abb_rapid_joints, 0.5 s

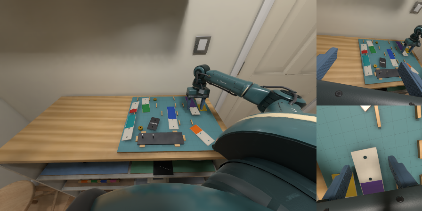R joints 44 74 -41 91 -96 101 -139, 397 -471 57, -14 7 -99, 48 88 -1, 67. L joints 76 47 -13 136 -88 91 38, 344 134 422, 63 -66 -41, -72 -70 3, 110. Torso joints 380. Base. Head -31 40. Camera 102 -44 468, 66 -39 -64, -51 -86 0
T_ROB_R: MoveAbsJ [43.9,74.1,-41.0,90.7,-96.0,101.3,-139.3], vmax, fine, tool0;
T_ROB_R: g_MoveTo 66.5;
T_ROB_L: MoveAbsJ [76.1,47.3,-12.5,136.4,-88.4,90.8,37.9], vmax, fine, tool0;
T_ROB_L: g_MoveTo 110.0;
Set_torso [380.0];
Set_base [0.0,0.0,0.0];
Set_head [-30.8,40.0];

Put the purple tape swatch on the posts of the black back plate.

T_ROB_R: MoveAbsJ [42.6,72.6,-42.0,86.9,-98.3,98.2,-141.5], vmax, fine, tool0;
Set_base [-0.1,-0.1,0.0];
Set_head [-30.6,40.0];
